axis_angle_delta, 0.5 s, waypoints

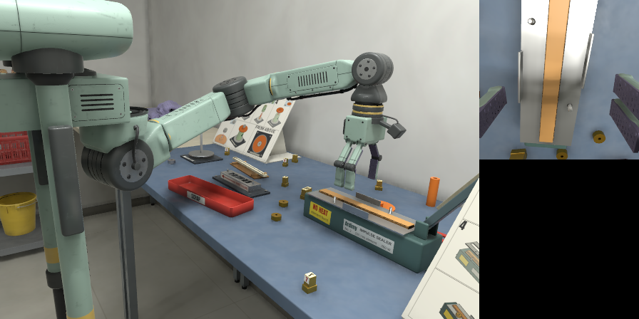R 692 -253 987, -1 0 -100, -100 -9 1, 102. Base. Camera 17 -745 1246, 55 79 -27, 82 -56 2

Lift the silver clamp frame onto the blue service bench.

position: 0.7 -0.9 -5.0; rotation: -0.01 -0.08 -1.00 6.2; gripper: 9.9
base: 0.0 0.0 0.0
